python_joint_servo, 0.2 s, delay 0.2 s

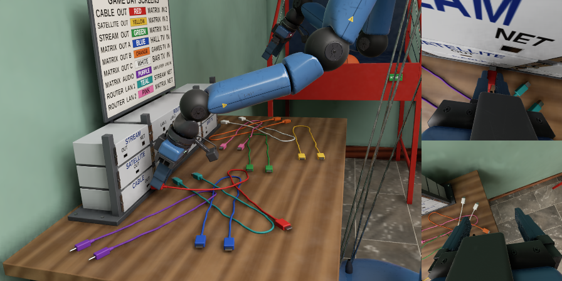R joints 33 0 120 13 -88 -20, 482 -419 253, 57 -10 -82, -17 -99 0, 94. L joints 24 20 57 15 -50 -30, 615 402 42, 50 0 -87, 1 -100 0, 19. Torso joints 804. Base. Camera 168 1279 446, 31 -90 -30, -95 -31 -6
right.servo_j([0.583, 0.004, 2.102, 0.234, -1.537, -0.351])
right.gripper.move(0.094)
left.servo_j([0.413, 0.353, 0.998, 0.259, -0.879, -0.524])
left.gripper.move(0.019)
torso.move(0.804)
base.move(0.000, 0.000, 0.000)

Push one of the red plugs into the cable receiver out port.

right.servo_j([0.580, 0.007, 2.099, 0.232, -1.536, -0.349])
left.servo_j([0.404, 0.392, 0.933, 0.258, -0.854, -0.521])
left.gripper.move(0.000)
